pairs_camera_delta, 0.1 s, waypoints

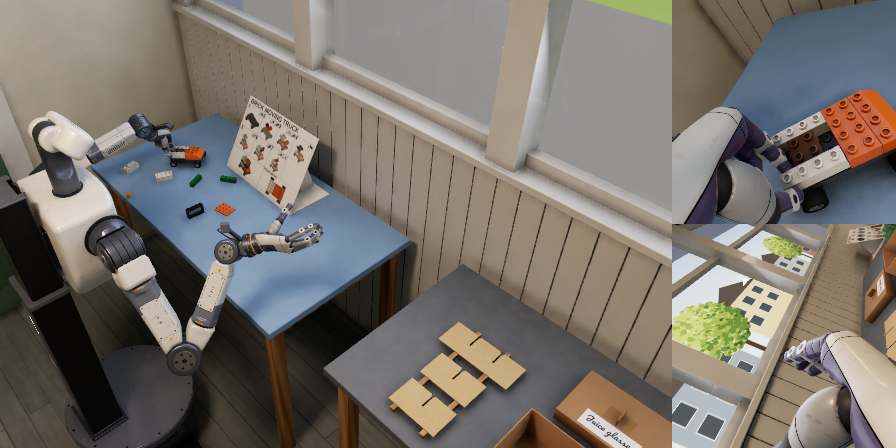R -91 -18 1638, 69 -68 23, 66 47 -59, 96, tips 15 -12 123, 21 106 124, 4 106 125, -13 107 122, -28 104 102. L -665 -284 2450, 19 76 62, -5 64 -77, 4, tips 15 -34 124, 15 -61 125, 6 -45 62, -10 -43 56, -22 -42 51. Base. Camera 1410, -2 -76 -65

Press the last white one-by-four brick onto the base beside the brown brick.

R: position x=+0 y=+0 z=+1 rotation rx=+0.0 ry=-0.5 rz=-0.4 | L: position x=+2 y=-12 z=-13 grip=+5 thumb thumb_x=+0 thumb_y=+4 thumb_z=+0 index index_x=+0 index_y=-3 index_z=+0 middle middle_x=+0 middle_y=+0 middle_z=+0 ring ring_x=+0 ring_y=+0 ring_z=+0 little little_x=+1 little_y=+1 little_z=+1 | base forward=+0 left=+0 turn_left=+0.0
